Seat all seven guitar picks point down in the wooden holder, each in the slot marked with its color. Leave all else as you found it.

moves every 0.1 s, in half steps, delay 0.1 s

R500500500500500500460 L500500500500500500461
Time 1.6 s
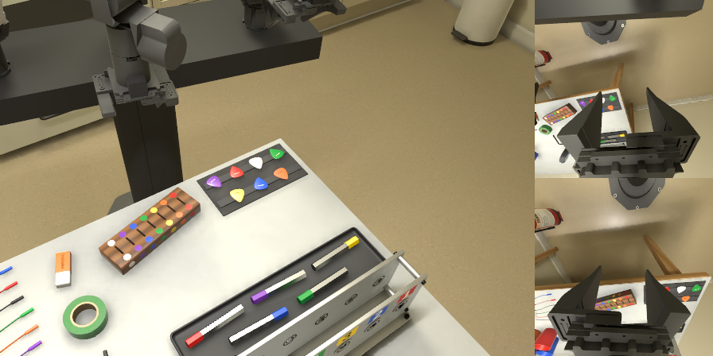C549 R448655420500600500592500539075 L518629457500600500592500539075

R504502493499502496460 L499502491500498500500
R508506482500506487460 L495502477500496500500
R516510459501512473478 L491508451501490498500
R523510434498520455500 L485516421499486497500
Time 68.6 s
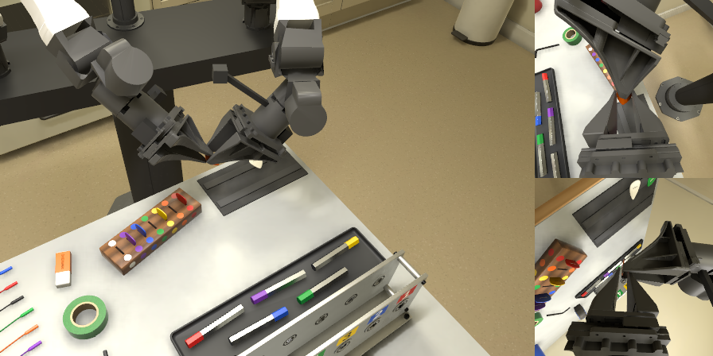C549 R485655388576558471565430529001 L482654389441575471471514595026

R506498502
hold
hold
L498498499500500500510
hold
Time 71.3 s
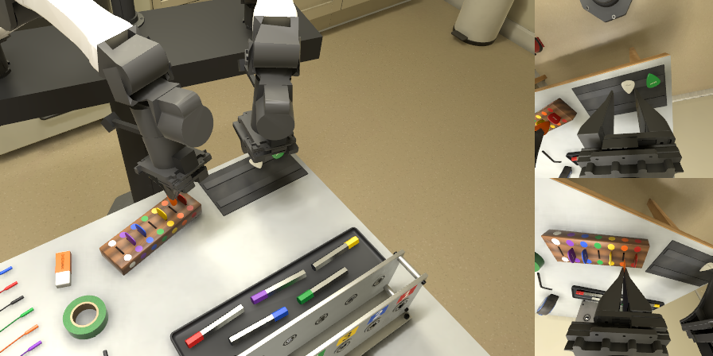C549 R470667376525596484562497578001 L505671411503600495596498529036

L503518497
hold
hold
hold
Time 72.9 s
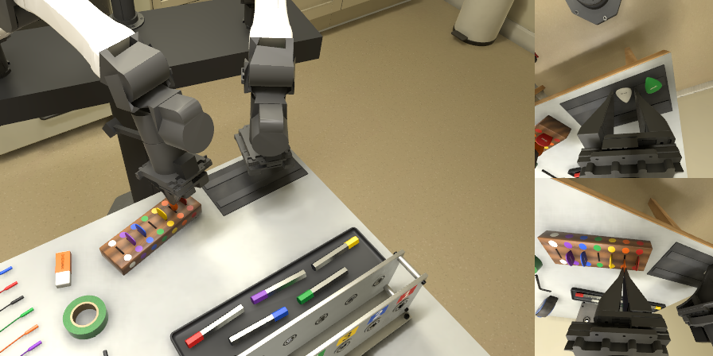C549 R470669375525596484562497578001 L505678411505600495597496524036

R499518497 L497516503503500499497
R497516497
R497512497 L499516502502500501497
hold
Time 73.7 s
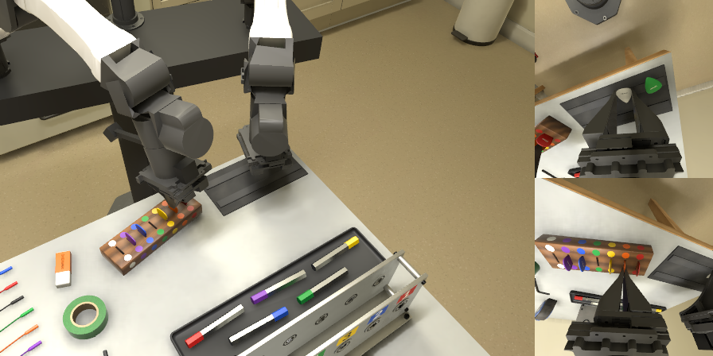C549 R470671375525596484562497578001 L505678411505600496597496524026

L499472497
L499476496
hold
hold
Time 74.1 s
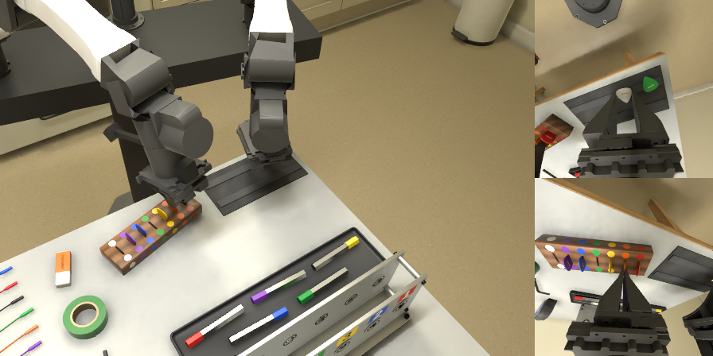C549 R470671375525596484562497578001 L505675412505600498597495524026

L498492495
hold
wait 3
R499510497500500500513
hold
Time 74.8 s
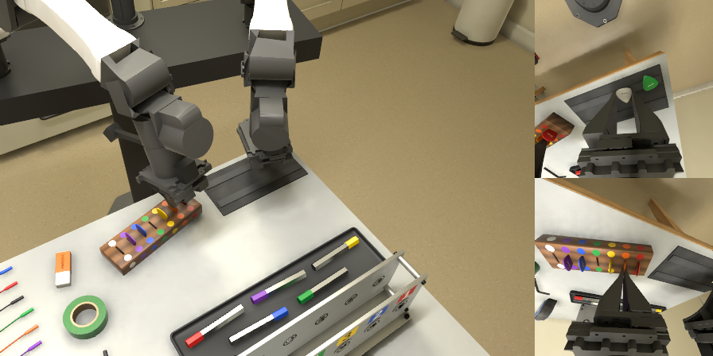C549 R470671375525595484562497578010 L505674412505600497597495524026

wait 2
R499502497
R498498499
R496490501 L498490495497498501500
R489476501 L492484493497494503500
R490466503499504496500 L474480483495484509500
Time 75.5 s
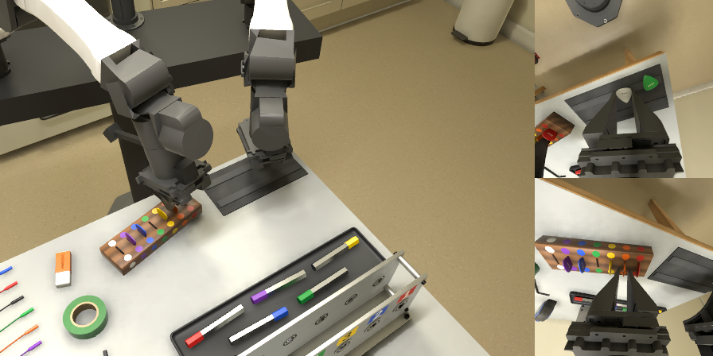C549 R469671375524596484562497578014 L504674411505600497597496526026

R494460498498510489500 L458482467490468518500
R500464487498522476500 L438484447486454529500
R503472478500534464500 L421490435487446538500
R500476475501540454500 L411488427491442544500
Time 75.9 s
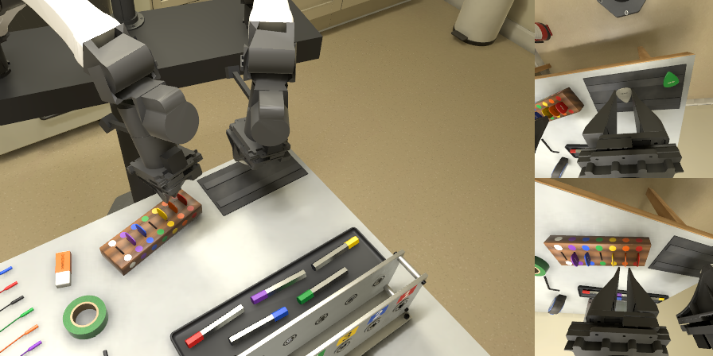C549 R469665374535591479571488569014 L494670402489599487585516551026

R495474477501544448500 L406480423497440547500
R484468486504542446500 L409468425502442549500
R474464495504540444500 L413460426505442553500
R466458505505538442500 L419454428508444556500
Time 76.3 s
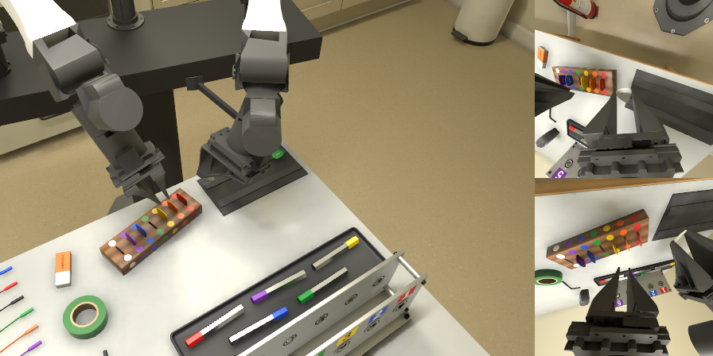C549 R466660370558574467579460547014 L476664387464591478548538579026

R459456516505534442500 L425450436512448557500
R463462521504526451500 L434454446516458552500
R473474523505518461500 L441464457517468544500
R490488518504510476500 L455480470511480529500
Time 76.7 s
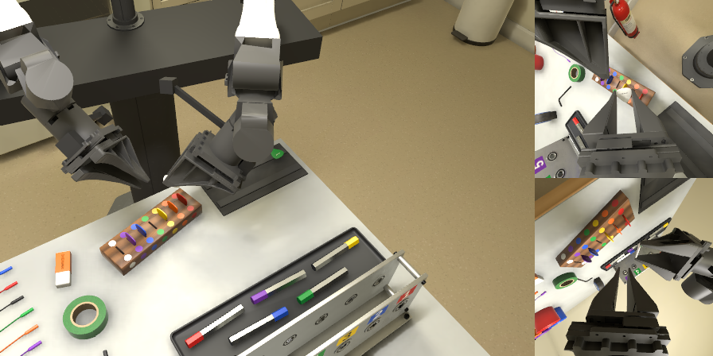C549 R460653373572553456568433531014 L463655376443577471508540591026

R499498510 L470496483507490515500
R503502503 L484504492
hold
R501500498498500499500
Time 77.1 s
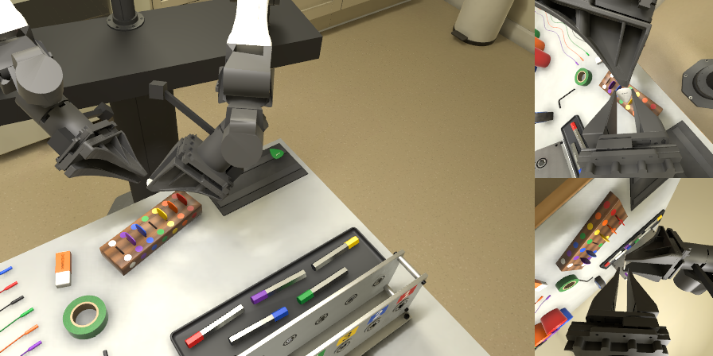C549 R460653375574550455565430529014 L459654374439574471501538593026

hold
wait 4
R504506501
R508508501
R513514498
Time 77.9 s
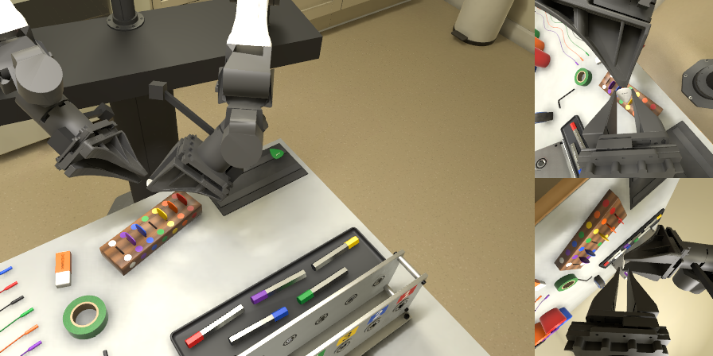C549 R460653374574550455565430530014 L459654374439574470501538593026

R516516497501500498500
R516512495
R514508496
R511502498
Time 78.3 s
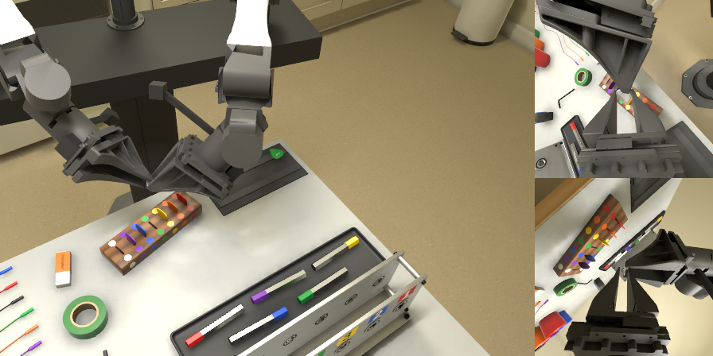C549 R463656374574550455565430529014 L459654374439574470501538593026

hold
hold
R503500499500500500486
hold
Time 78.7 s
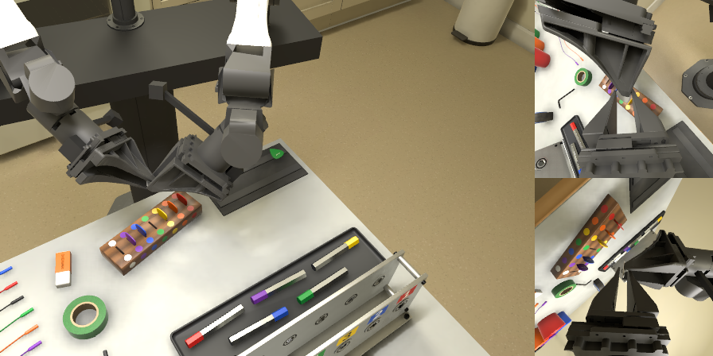C549 R463656374574549455565430529014 L459654374439574470501538593026

R504502499
hold
hold
hold
L496504501499500502510
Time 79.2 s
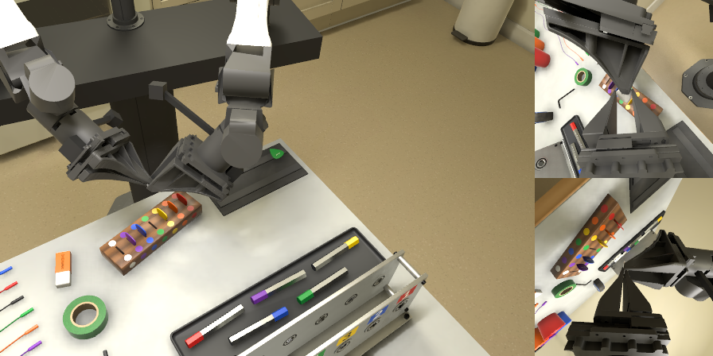C549 R463656374574550455565430529001 L459654374439574470501538593026

hold
L497504501502500501500
L497498501
R503500499 L497492501
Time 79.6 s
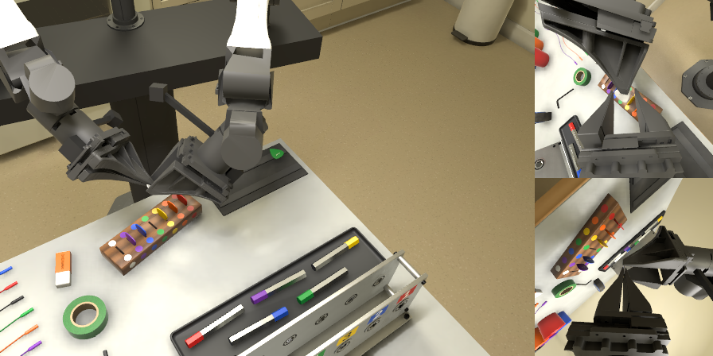C549 R463656374574550455565430529001 L459655374439574471501538593036

R501500498 L506490502
R499504497499498502500 L516488510499502496500
R494508494498496506500 L537486517496506488500
R490514480495492515500 L562498529493510477500
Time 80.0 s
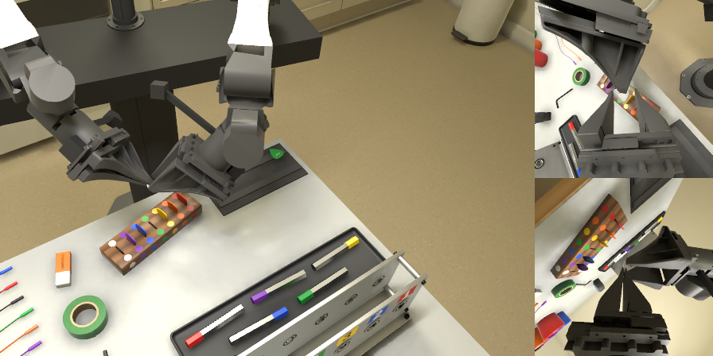C549 R463656373574550455566431531001 L463654376441576471504538593036

R490522461490488530500 L581520542489516465500
R488526447485480545500 L593538557490524454500
R482526447482472553500 L598542565491530451500
R472524452483464557500 L601540570496534450500
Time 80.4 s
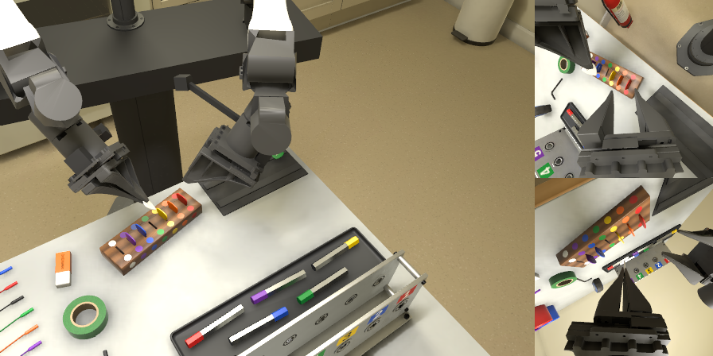C549 R460660365564565459576454545001 L480661386460588474528539588036

R465520459486462559500 L599536576502536452500
R462512464490460556500 L596530577505538455500
R458506469493458552500 L598526584509540456500
R460504476496462543500 L597518588512540460500
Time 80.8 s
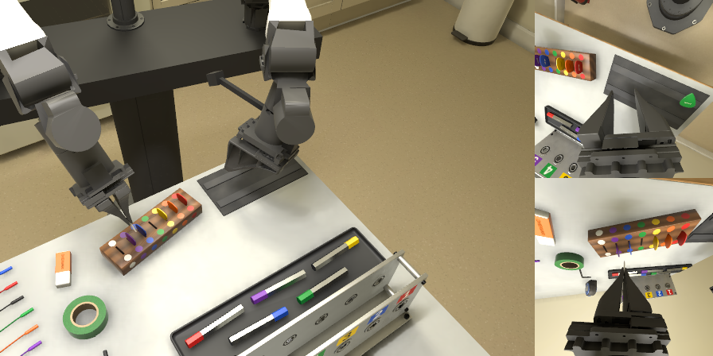C549 R453663357546583468572487569001 L499668401484597484560523577036

R472510482498472531500 L589512587513540462500
R487518487498482518500 L575512576515536469500
R499526491499492508500 L557518557512530477500
R501526492 L539520534510520484500
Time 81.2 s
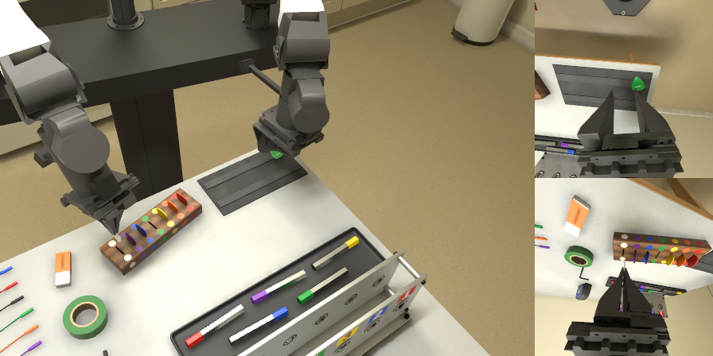C549 R450665355538589473562498578001 L514671415502600495579501561036

R503522491 L521518518
R501514492 L510510501
L504508499
R503504497
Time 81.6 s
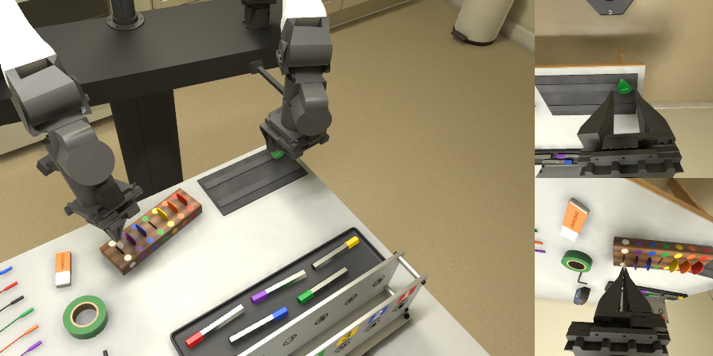C549 R450668354537589473562498578001 L516674417506600496582498558036

hold
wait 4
L501510503
R501504498 L504516501503500499500
R498506499 L508522503
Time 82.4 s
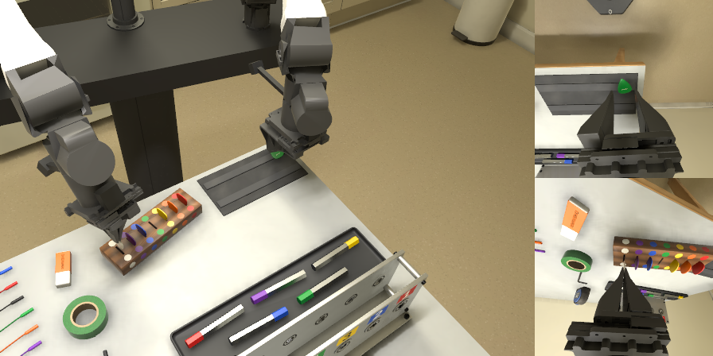C549 R451668354537589473562498578001 L516674417506600496582497558036

R496508499 L504522501
R499510502 L503522499
R496512499 L503522499
R498512499 L503522499
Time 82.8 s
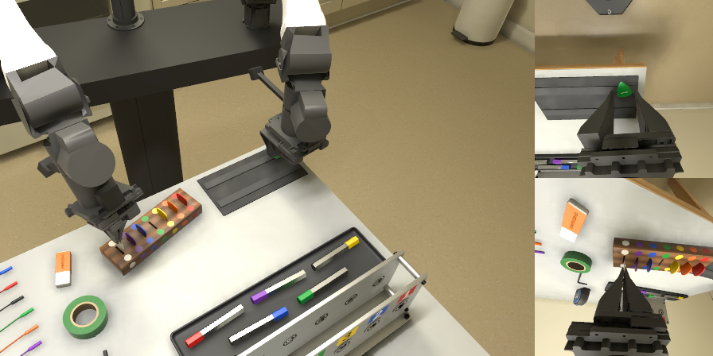C549 R450669354537589473562498578001 L516678416506600497582497558036

R497516501 L504518501502500501497
R499518502 L504518501
R499522502 L504516501503500499497
R498518499
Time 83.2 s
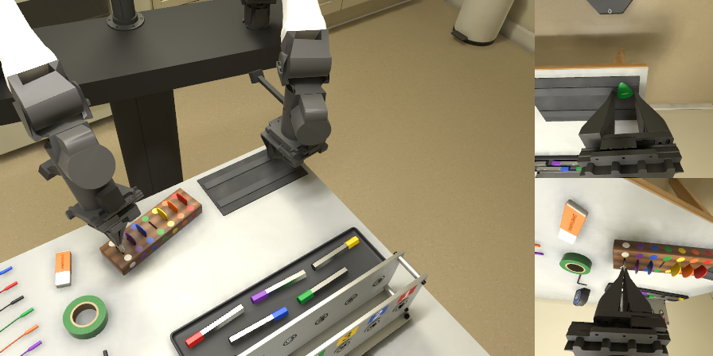C549 R451670354538588472562498578001 L516679416505600497582498558033

R499516502 L504518501501498498497
R496510499
L506516502503498499497
L505502504
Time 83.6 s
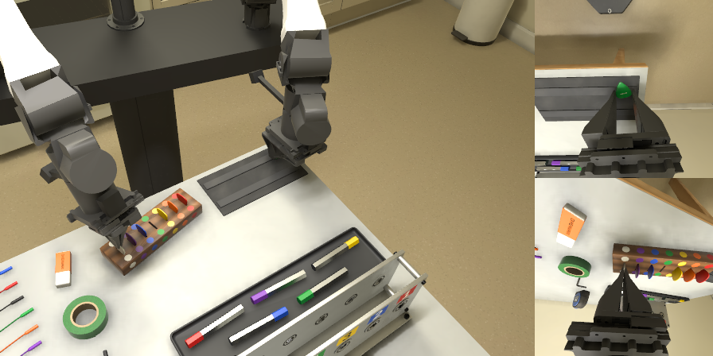C549 R450672354537589472562498578001 L516678416506600496582497558026

L505486504503500499497
L506476502
L506472496
L506476494
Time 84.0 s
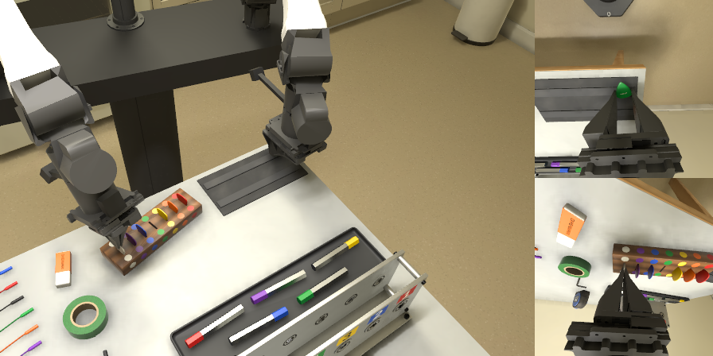C549 R451672354537589472562498578001 L517676417505600499582496558026

hold
hold
hold
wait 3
R500508500500500500513
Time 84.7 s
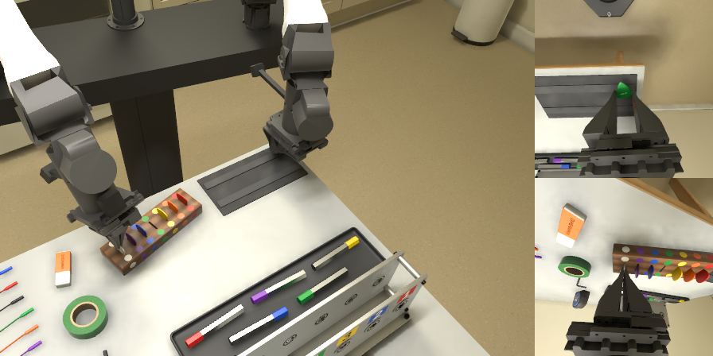C549 R451672354537589472562498578001 L517675417505600499582496558026

hold
hold
hold
R497504501 L503486497496502499500
R497498501 L499480496496504501500
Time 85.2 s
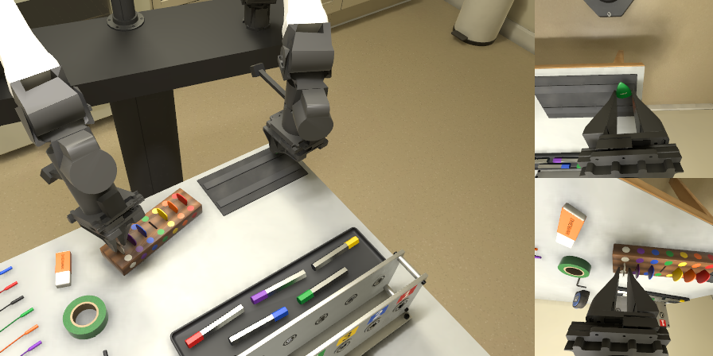C549 R451672354538588472562498578014 L517675417506600499582496558026

R496490505 L493476489494514506500
R495476509 L481476476492530512500
R502462513504502495500 L467474461486546516500
R508454520510506489500 L455476453479558518500
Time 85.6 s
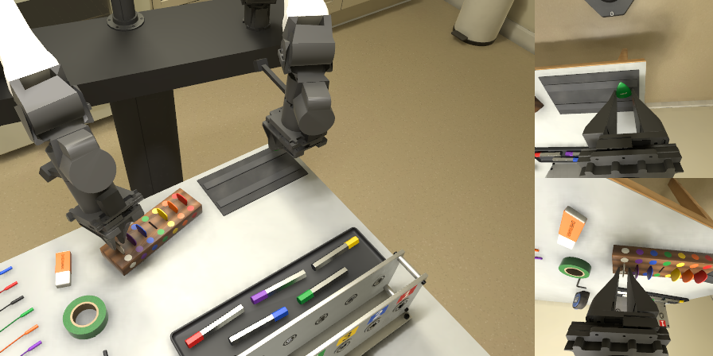C549 R450670355537589473562498578014 L514671414499600493589504546026

R531456534522512478500 L447482450476566519500
R550456545534520469500 L445486450475568519500
R566456554545524462500 L445486450473566518500
R569450557551524462500 L447482452470566515500
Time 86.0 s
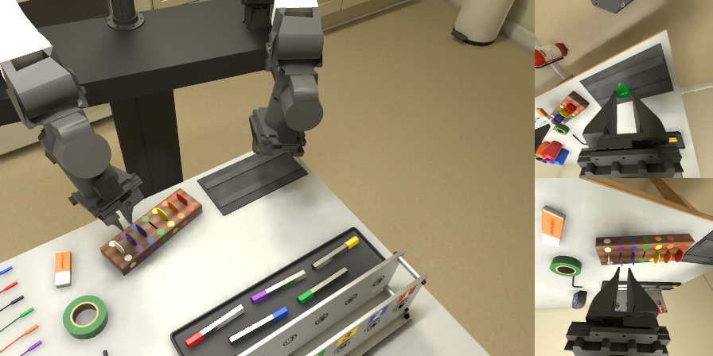C549 R455664361547587482566479572014 L506667405484597482598518508026

R566446561555524464500 L445478450466564514500
R559446562557522469500 L444474447464564513500
R546458558553516476500 L443474449464562513500
R538468545539512484500 L444474453463562511500
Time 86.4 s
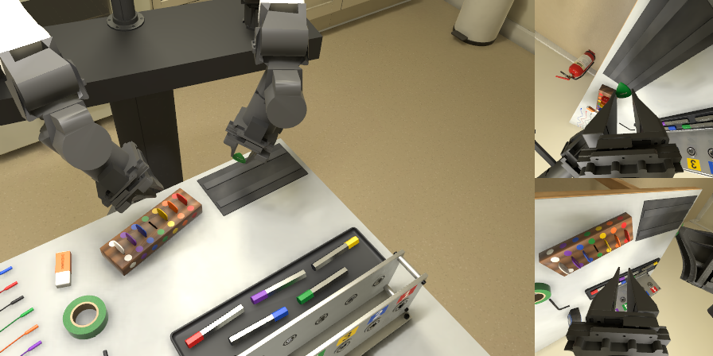C549 R469653374567574505566437542014 L494662394462588472587523456026

R530484531525508489500 L441472455459562509500
R519500519 L439468456457560509500
R509508511505500498500 L440472458461552508500
L446482465470540507500
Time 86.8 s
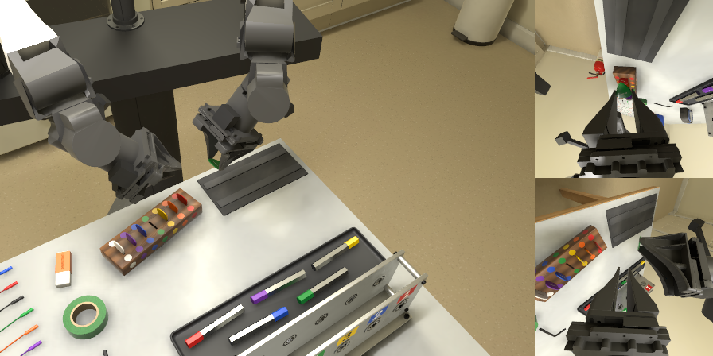C549 R474650379572568512563428529014 L483656386444577468560511421026

L456494474479526506500
L471502486
L483504494
L491506497500502500500
